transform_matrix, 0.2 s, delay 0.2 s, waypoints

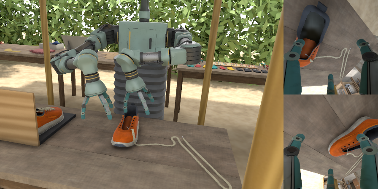R 528 -114 123, -1 23 -97, -22 95 23, 142, tips 0 -82 146, 71 41 147, -71 41 147. L 440 55 132, -4 31 -95, -83 52 21, 142, tips 0 82 147, 71 -41 147, -71 -41 147. Base. Camera 1448 172 535, -94 -11 -32, -13 99 5
right matrix: -0.975 -0.222 -0.007 0.528 -0.217 0.948 0.232 -0.114 -0.045 0.227 -0.973 0.123; gripper: 0.142; thumb: 0.000 -0.082 0.146; index: 0.071 0.041 0.147; middle: -0.071 0.041 0.147
left matrix: -0.558 -0.829 -0.040 0.440 -0.794 0.520 0.314 0.055 -0.239 0.207 -0.949 0.132; gripper: 0.142; thumb: 0.000 0.082 0.147; index: 0.071 -0.041 0.147; middle: -0.071 -0.041 0.147
base: 0.000 0.000 0.000

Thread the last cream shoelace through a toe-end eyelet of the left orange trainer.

right matrix: -0.985 -0.170 -0.035 0.598 -0.173 0.933 0.317 -0.034 -0.021 0.318 -0.948 0.123; thumb: 0.000 -0.083 0.147; index: 0.071 0.042 0.147; middle: -0.070 0.039 0.147
left matrix: -0.853 -0.520 0.041 0.407 -0.482 0.816 0.318 0.000 -0.199 0.252 -0.947 0.122; thumb: 0.000 0.082 0.146
